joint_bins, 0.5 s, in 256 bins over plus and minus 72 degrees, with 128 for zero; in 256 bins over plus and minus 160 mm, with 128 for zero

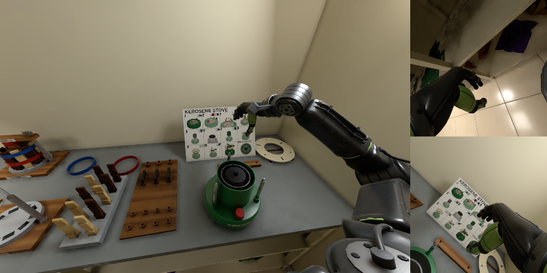R joints 53 73 -25 119 62 -76 36, 491 -351 1161, 30 1 -95, 95 0 30, 77, tips 15 1 124, 21 91 125, 4 94 125, -12 95 122, -28 95 107. L joints -25 11 1 75 1 -21 -2, 220 324 511, -12 20 -97, -99 6 14, 30, tips 15 -24 124, 23 -69 125, 6 -69 125, -10 -40 66, -21 -39 59. Torso joints 452. Base. Head -22 35. Camera 103 -34 1439, 76 -31 -57, -38 -93 0

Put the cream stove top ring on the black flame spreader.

131 129 128 85 130 127 105 75 130 156 123 128 114 127 128 118 127 128 123 128 128 122 130 128 128 128 128 128 128 128 81 128 128 128 128 128 128 128 128 128 128 128 128 128 128 128 128 128 128 128 128 128
